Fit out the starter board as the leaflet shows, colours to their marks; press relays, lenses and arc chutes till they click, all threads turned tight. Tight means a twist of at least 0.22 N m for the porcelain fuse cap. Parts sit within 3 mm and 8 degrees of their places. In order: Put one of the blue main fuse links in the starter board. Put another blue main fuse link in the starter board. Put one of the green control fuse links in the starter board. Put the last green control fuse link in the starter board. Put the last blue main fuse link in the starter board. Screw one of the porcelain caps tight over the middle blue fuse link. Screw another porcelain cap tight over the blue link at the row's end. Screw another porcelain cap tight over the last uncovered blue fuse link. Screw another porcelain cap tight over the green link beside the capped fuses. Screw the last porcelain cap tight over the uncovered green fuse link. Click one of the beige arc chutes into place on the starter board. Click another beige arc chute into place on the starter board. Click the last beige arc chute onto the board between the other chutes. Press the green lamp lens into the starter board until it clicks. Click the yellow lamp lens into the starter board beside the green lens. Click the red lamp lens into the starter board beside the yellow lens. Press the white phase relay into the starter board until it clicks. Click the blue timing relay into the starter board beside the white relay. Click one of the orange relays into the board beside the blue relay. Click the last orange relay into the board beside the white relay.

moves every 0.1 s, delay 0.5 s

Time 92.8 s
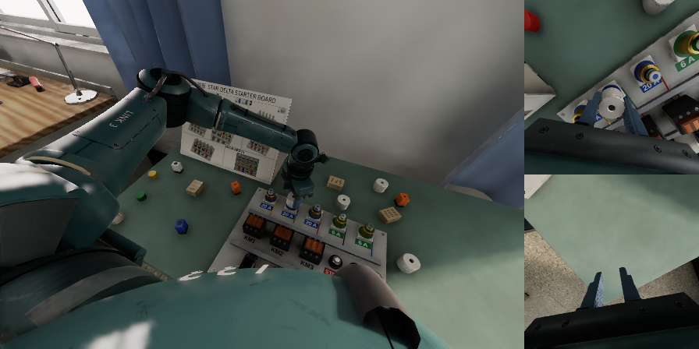C547 R630600243500600500571500570029e619546168 L524629337499600500526500403038e455544336 E525547

L500499500501496499500
L500499500500476500500
L501499500499454500500
L500500500499442500500e500501500
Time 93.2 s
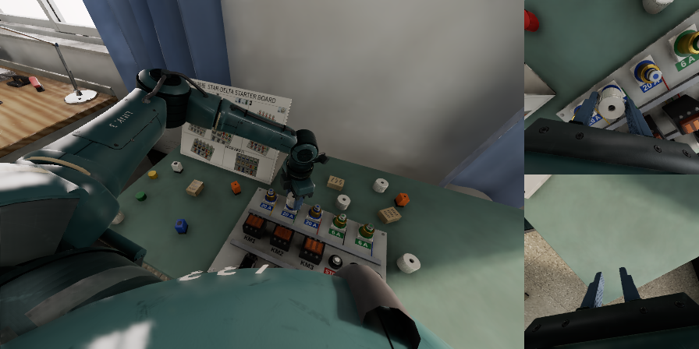C547 R630600243500600500571500570029e619546168 L524630337500600499526499403048e455544336 E525547

L500500501500440500500
L500500500500440500500
L500500499499440500500e500500500
L500500500499440499500
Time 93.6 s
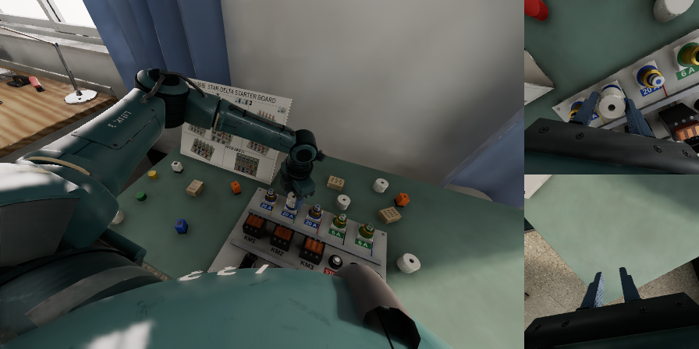C547 R630600243500600500571500570029e619546168 L524629337500600500547500412048e454544336 E525547

L500500501500440500500
L500501500499439500500
L500500500499440500500e500501500
L500500500499440500500
